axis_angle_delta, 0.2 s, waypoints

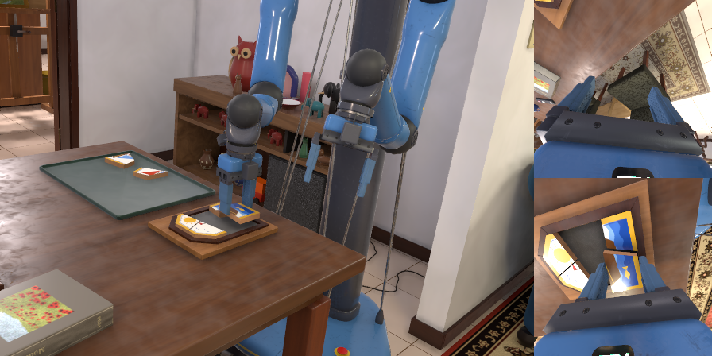R 472 -16 56, 0 0 -100, -98 21 0, 56. L 524 249 203, 34 3 -94, -48 87 -15, 94. Base. Camera 1420 685 558, -78 -52 -34, -58 81 10

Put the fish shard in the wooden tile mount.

right position: 0.0 0.0 -1.4; rotation: 0.05 0.52 0.85 0.3; gripper: 4.4
left position: 0.0 0.0 0.1
base: 0.0 0.1 0.1
